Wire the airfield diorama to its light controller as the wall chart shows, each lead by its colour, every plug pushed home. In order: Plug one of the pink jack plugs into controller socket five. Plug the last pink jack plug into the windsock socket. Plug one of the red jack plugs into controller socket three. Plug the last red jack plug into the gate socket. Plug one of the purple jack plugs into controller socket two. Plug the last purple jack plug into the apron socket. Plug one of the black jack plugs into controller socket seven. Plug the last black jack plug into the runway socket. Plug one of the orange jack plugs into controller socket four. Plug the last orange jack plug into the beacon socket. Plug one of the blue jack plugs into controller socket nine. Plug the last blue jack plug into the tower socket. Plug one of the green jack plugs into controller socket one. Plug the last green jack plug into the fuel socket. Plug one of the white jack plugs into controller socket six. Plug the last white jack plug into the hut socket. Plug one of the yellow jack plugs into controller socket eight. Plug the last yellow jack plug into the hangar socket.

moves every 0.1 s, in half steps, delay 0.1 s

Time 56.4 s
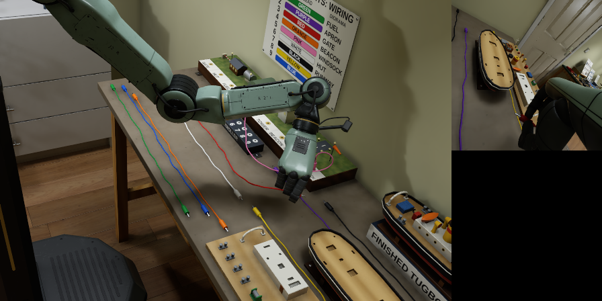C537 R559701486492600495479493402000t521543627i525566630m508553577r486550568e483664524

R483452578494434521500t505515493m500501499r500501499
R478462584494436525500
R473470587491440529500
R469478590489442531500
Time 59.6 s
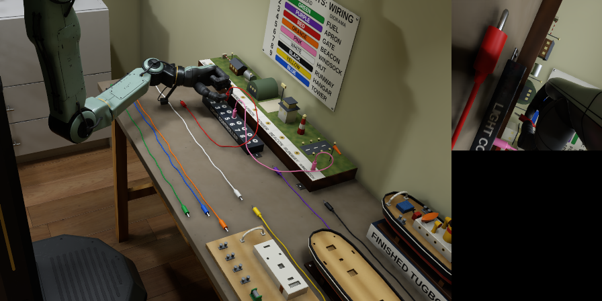C537 R520708605584522451552491585000t522543627i525566630m508554576r486551567e412696534

hold
hold
hold
R500502500498500502500
R502506502493500503500
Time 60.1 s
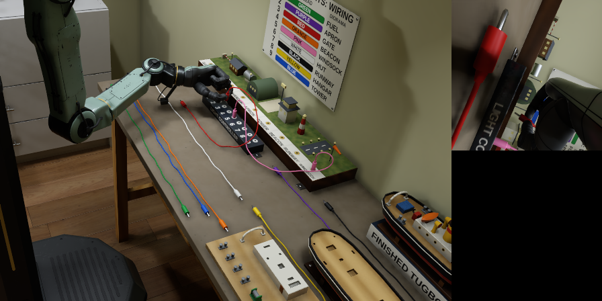C537 R520708605584522451552491585000t522543627i525566630m508554576r486551567e412696534

R504508503489500506500
R502510502488500508500
R500510500
R500510500
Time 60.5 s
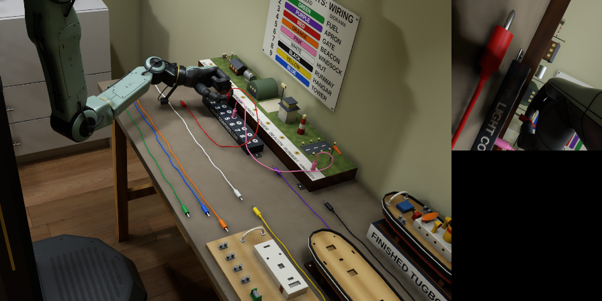C537 R521710606583522449552500585000t522543627i525566630m508554576r486551567e413696535

R500510500
R502508500
R502506500
R502506500
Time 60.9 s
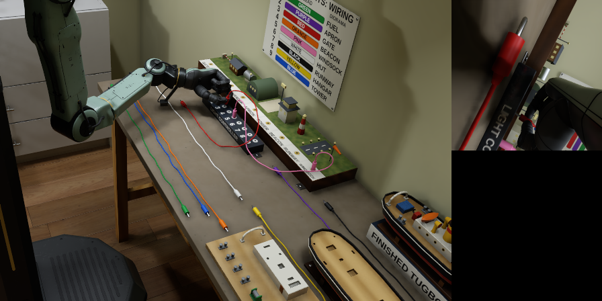C537 R521712606583522449552500585000t522543627i525566630m508554576r486551567e413696536

R498506500500500502500
R494506499
R492506501502500502500
R493506505503500505500
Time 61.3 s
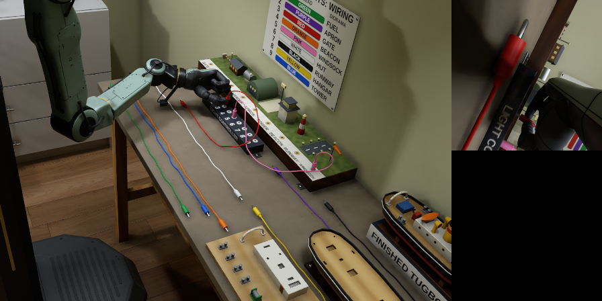C537 R520712606583523449552500585000t522543627i525566630m508554576r486551567e412696535

R495506505503500505500
R493506505503500507500
R493506503
R496506501502500502500
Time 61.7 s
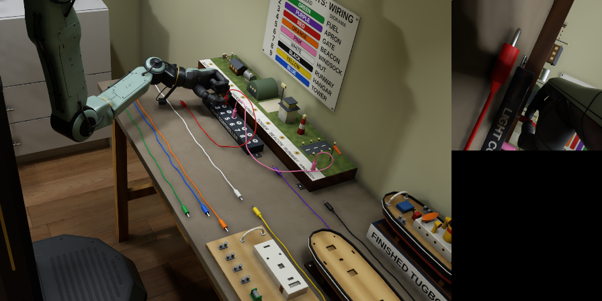C537 R519713607582528450552500585000t522543628i525566630m508554576r486551567e413696536

R496506501
hold
hold
hold
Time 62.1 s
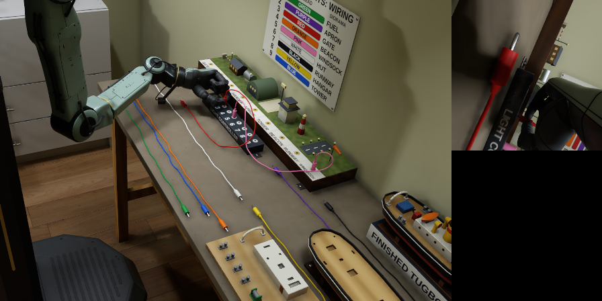C537 R519713606582528450553500585000t522543628i525566630m508554576r486551567e413696535

R498504502502500502500
R498506502503500507500
R496508501505500509500
R496512501505500509500
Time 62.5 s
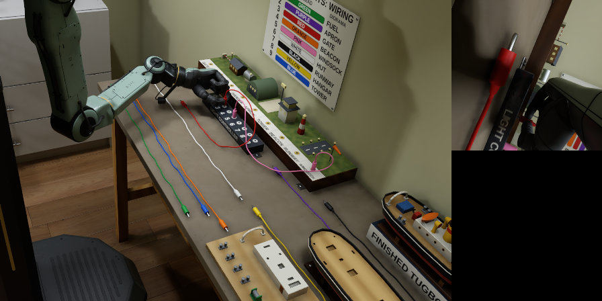C537 R519714607581531450553500585000t522543628i525566630m508554576r486551567e413696536

R496514497505500509500
R497514495
R499514496
R503516494
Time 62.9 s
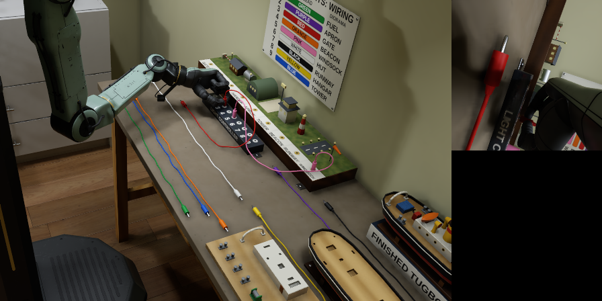C537 R519714606580536451553499585000t522543628i525566631m508554576r486551567e413696535

R503516496
R500518500
R498518502
R496514501
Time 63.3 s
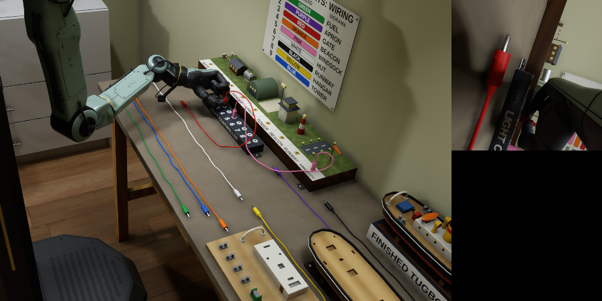C537 R519716606579536451553499585000t522543628i525566630m508554576r486551567e413696536

hold
R496514499t506515493i504484488
hold
hold
R496508499t503508497i502490494
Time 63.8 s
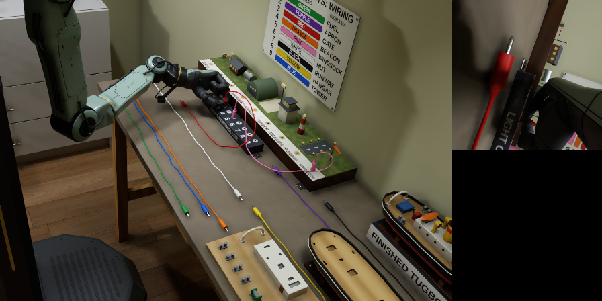C537 R519716606580536451553499585000t522543628i525566630m508554576r486551567e413696536

R496504501t500501500i500499500
R491500503t500499500i500501500
R489494504
R482484509t500499499i500500499
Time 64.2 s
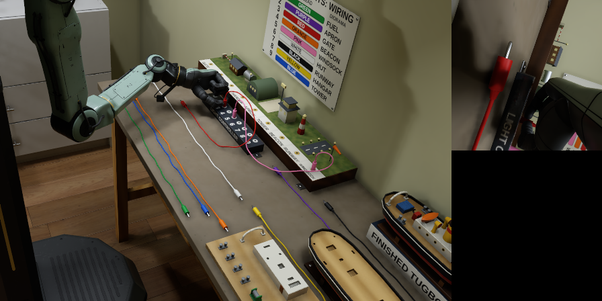C537 R517715607579536451553500585000t522542628i524568631m508554576r486551567e413696535

R473474516501500504500t500498500i500500499
R468454519508502513500t500495500i499506499m500499503r500499503
R466440519516506525500t500492502i499510500m500499507r500497507
R465444512526514537500t500494501r500497509
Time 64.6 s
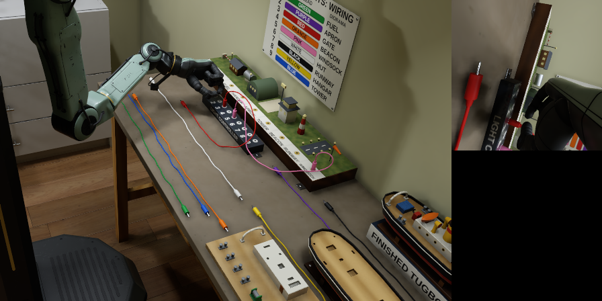C537 R512708610576544452553500585004t522539628i524571630m508554577r486551569e413696537

R463456504535522546500t500498501m500500507r500498508
R462472500542528550500t501501500m499500507r500500505
R458488497546532550500m499499506r500500503
R456504495549534549500r500500502
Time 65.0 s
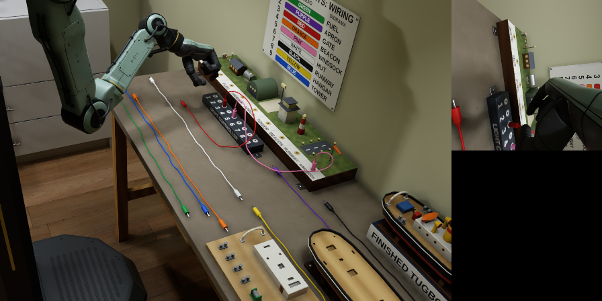C537 R502701612548578460567497574011t522535629i524577631m508553587r486548578e417695544

R457514493551534545500
R461526491547530536500m500500501
R466536494540524529500
R474542496531518521500
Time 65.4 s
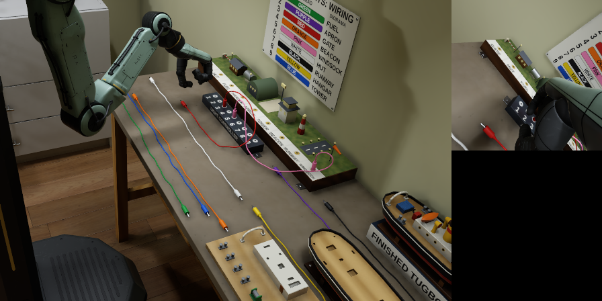C537 R491706612514598486583497555010t523536629i524578631m508552589r487548579e418695542

R482540497524512514500
R488532498515508507500
R492522499508504503500
R496512499504502503500
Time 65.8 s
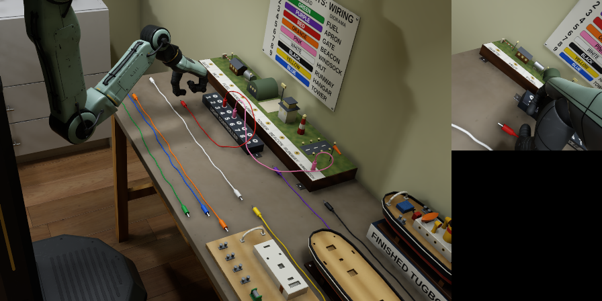C537 R487714612504600500588497547010t523536629i524578631m508552589r487548580e412696533

hold
hold
R496512501i500499500
R493524503500498500500t500502499i500498499
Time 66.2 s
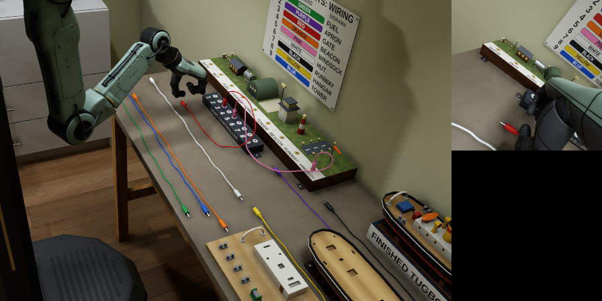C537 R486716612503600502588497547010t523536629i524578631m508552589r487548580e411697532

R491536503t500501500i500499500
R491542503500498498500t500501499i500498499
R496538501t500499500i500500501
R498530500
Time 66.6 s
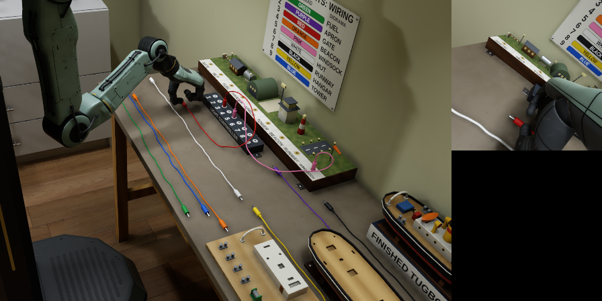C537 R485725613503600501588496548008t523537628i524576630m508552589r487548580e409697529

R498520500
R500512500
Ri500500499
hold
